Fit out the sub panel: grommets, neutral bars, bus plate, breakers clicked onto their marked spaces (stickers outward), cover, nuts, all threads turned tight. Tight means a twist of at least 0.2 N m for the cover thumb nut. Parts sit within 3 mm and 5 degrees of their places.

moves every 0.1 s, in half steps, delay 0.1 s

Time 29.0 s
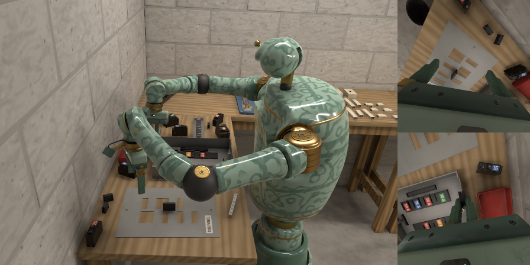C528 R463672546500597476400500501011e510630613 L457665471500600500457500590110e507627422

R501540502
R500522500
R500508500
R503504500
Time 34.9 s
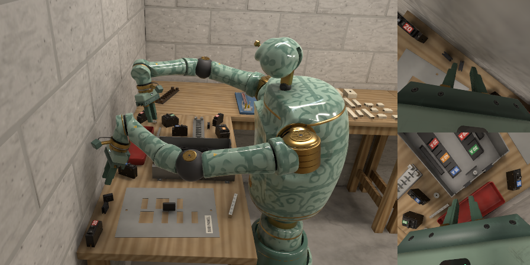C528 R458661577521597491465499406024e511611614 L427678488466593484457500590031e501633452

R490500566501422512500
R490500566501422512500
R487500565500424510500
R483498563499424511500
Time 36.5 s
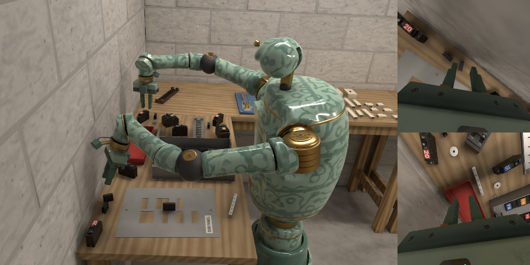C528 R445665617500600500598500478024e518608624 L427678488466593484457500590031e501633452

hold
hold
L500522497
L501548494500502500500
L499562496
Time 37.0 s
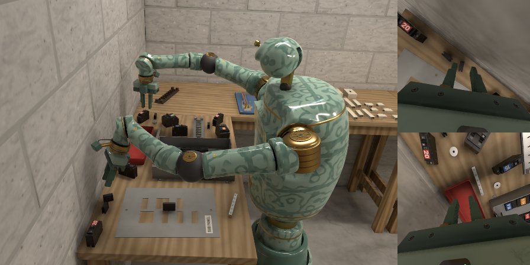C528 R446665617500600500598500478024e518608624 L427682488466593484457500590031e502634452

L499564496501502502500
L500556497
L502544499
L501522502
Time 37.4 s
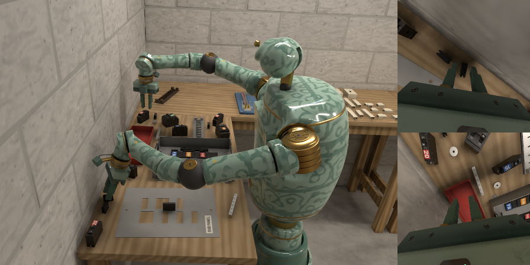C528 R445665617500600500598500478024e518608624 L427695487466593485459499591031e503641452

hold
hold
hold
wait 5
L503498500500500500469
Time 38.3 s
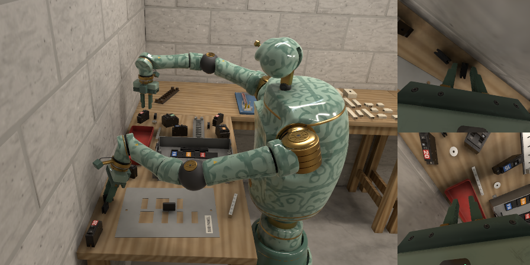C528 R445665617500600500598500478024e518608624 L427697488466593485459499591031e504642453

hold
hold
hold
L502486499
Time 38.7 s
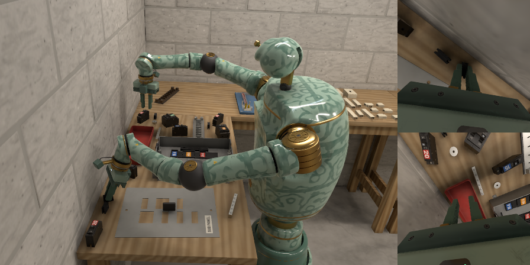C528 R445665617500600500598500478024e518608624 L427697488466593485459499591011e504642453

L506464501
L507446502500502500500
L507440502500504500500
L505438506499508498500
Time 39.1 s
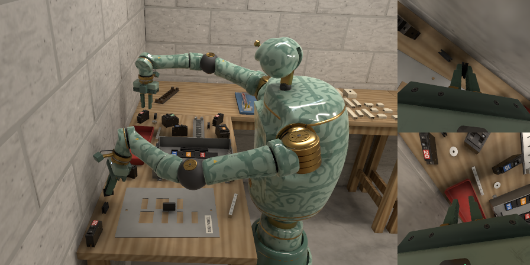C528 R445665617500600500598500478024e518608624 L428688488465593485460499591011e503640451

L506440511499514498500
L512444519500522497500
L520446525500532497500
L527454538500546497500
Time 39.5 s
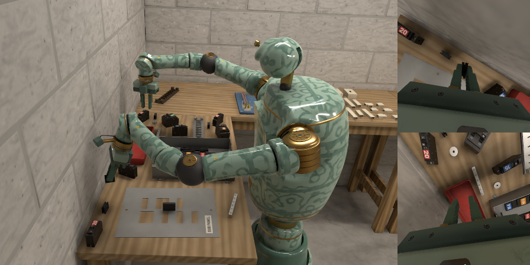C528 R445665617500600500598500478024e518608624 L430676491465593490472500596011e502635449

L535468551499560496500
L540484558501568494500
L544492560499572493500
L547496560498574494500
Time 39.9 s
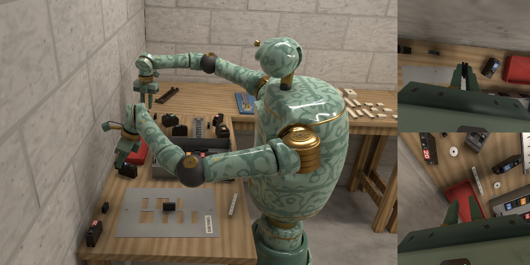C528 R445665617500600500598500478024e518608624 L437670502467594506519500598011e502634447

L548498562498576494500
L549498560498574494500
L549496560496574495500
L550496558496574498500
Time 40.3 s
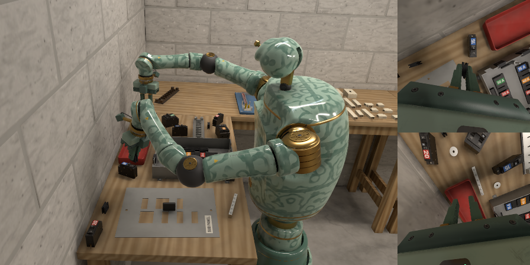C528 R445665617500600500598500478024e518608624 L448669515479596520569500573011e502637449

L548498556496574498500
L549498553495572496500
L545498549495568496500
L536502540497554500500
